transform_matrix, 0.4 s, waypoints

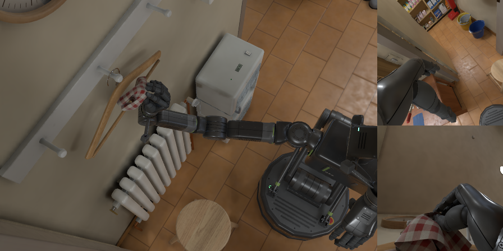R 325 -694 1432, 15 -28 95, -42 85 32, 0, tips 15 37 124, 21 49 125, 3 46 125, -13 47 122, -28 49 109. L 360 -27 1393, -9 0 -100, -100 0 9, 96, tips 15 12 123, 21 -106 124, 4 -106 125, -13 -107 122, -28 -104 102. Camera 661 -285 2447, -28 -22 -93, -52 85 -5
right matrix: 0.894 -0.422 0.150 0.325 0.448 0.849 -0.281 -0.694 -0.008 0.319 0.948 1.432; gripper: 0.000; thumb: 0.015 0.037 0.124; index: 0.021 0.049 0.125; middle: 0.003 0.046 0.125; ring: -0.013 0.047 0.122; little: -0.028 0.049 0.109
left matrix: 0.000 -0.996 -0.089 0.360 -1.000 0.000 -0.001 -0.027 0.001 0.089 -0.996 1.393; gripper: 0.096; thumb: 0.015 0.012 0.123; index: 0.021 -0.106 0.124; middle: 0.004 -0.106 0.125; ring: -0.013 -0.107 0.122; little: -0.028 -0.104 0.102

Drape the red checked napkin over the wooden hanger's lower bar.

right matrix: 0.868 -0.475 0.147 0.322 0.497 0.840 -0.218 -0.692 -0.020 0.262 0.965 1.436; thumb: 0.018 0.065 0.111; index: 0.019 0.032 0.117; middle: 0.005 0.039 0.121
left matrix: 0.000 -0.996 -0.089 0.359 -1.000 0.000 -0.001 -0.027 0.001 0.089 -0.996 1.393
